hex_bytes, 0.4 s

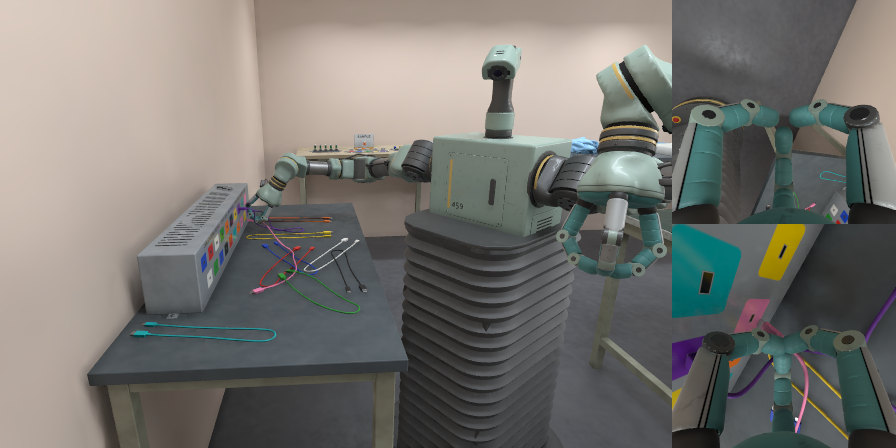R -304 439 1458, -56 83 -3, 83 56 3, 0, tips 0 -5 132, 7 3 132, -7 2 131. L 323 217 467, -21 93 -32, -50 -38 -78, 12, tips 0 14 132, 12 -7 132, -12 -7 133. Base. Camera 487, 0 30 95, 100 2 0

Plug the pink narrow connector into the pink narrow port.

7F17C3820800800800E1D800800800800800800800800800800800800800800800E92800800800800800800800800800800800800
